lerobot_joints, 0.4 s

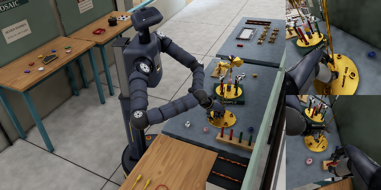R joints 47 73 -43 114 87 -63 -9, 487 -295 161, 0 0 -100, 73 68 0, 16, tips 15 31 125, 24 62 126, 6 63 125, -10 40 66, -21 39 60. L joints 60 -9 -91 77 17 -106 154, 532 -114 32, 46 -23 -86, -47 -88 -2, 13, tips 15 -28 124, 15 -68 125, 6 -45 63, -10 -42 56, -22 -42 51. Torso joints 724. Base. Camera 503 -1385 1103, -28 76 -58, 96 27 -11
{"right_j1.pos": 46.6, "right_j2.pos": 73.1, "right_j3.pos": -42.9, "right_j4.pos": 113.8, "right_j5.pos": 86.9, "right_j6.pos": -62.6, "right_j7.pos": -9.0, "right_grip.pos": 17, "right_thumb_x.pos": 15.2, "right_thumb_y.pos": 31.1, "right_thumb_z.pos": 124.7, "right_index_x.pos": 23.6, "right_index_y.pos": 61.9, "right_index_z.pos": 125.6, "right_middle_x.pos": 6.0, "right_middle_y.pos": 63.2, "right_middle_z.pos": 125.5, "right_ring_x.pos": -9.6, "right_ring_y.pos": 40.5, "right_ring_z.pos": 66.4, "right_little_x.pos": -21.3, "right_little_y.pos": 38.7, "right_little_z.pos": 59.6, "left_j1.pos": 60.4, "left_j2.pos": -9.2, "left_j3.pos": -91.1, "left_j4.pos": 77.1, "left_j5.pos": 16.7, "left_j6.pos": -106.5, "left_j7.pos": 153.8, "left_grip.pos": 14, "left_thumb_x.pos": 15.2, "left_thumb_y.pos": -28.0, "left_thumb_z.pos": 124.0, "left_index_x.pos": 14.9, "left_index_y.pos": -68.0, "left_index_z.pos": 125.1, "left_middle_x.pos": 6.1, "left_middle_y.pos": -44.7, "left_middle_z.pos": 62.7, "left_ring_x.pos": -10.4, "left_ring_y.pos": -42.1, "left_ring_z.pos": 56.1, "left_little_x.pos": -22.0, "left_little_y.pos": -42.0, "left_little_z.pos": 51.2, "t1.pos": 724.0, "forward.pos": 0.0, "left.pos": 0.0, "turn_left.pos": 0.0}

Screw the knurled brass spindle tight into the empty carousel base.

{"right_j1.pos": 51.2, "right_j2.pos": 55.4, "right_j3.pos": -46.8, "right_j4.pos": 98.4, "right_j5.pos": 90.4, "right_j6.pos": -70.4, "right_j7.pos": -33.2, "right_grip.pos": 11, "right_thumb_x.pos": 15.2, "right_thumb_y.pos": 33.7, "right_thumb_z.pos": 124.7, "right_index_x.pos": 23.6, "right_index_y.pos": 60.2, "right_index_z.pos": 125.6, "right_middle_x.pos": 6.0, "right_middle_y.pos": 61.1, "right_middle_z.pos": 125.4, "right_ring_x.pos": -9.6, "right_ring_y.pos": 40.5, "right_ring_z.pos": 65.4, "right_little_x.pos": -21.3, "right_little_y.pos": 39.7, "right_little_z.pos": 59.6, "left_j1.pos": 60.1, "left_j2.pos": -8.4, "left_j3.pos": -91.1, "left_j4.pos": 78.8, "left_j5.pos": 16.7, "left_j6.pos": -107.2, "left_j7.pos": 154.2, "left_grip.pos": 16, "left_thumb_x.pos": 15.2, "left_thumb_y.pos": -24.9, "left_thumb_z.pos": 124.0, "left_index_x.pos": 14.9, "left_index_y.pos": -68.6, "left_index_z.pos": 125.1, "left_middle_x.pos": 6.1, "left_middle_y.pos": -43.2, "left_middle_z.pos": 68.2, "left_ring_x.pos": -10.4, "left_ring_y.pos": -41.6, "left_ring_z.pos": 59.5, "left_little_x.pos": -21.5, "left_little_y.pos": -40.5, "left_little_z.pos": 53.7, "t1.pos": 724.0, "forward.pos": 0.0, "left.pos": 0.0, "turn_left.pos": 0.0}
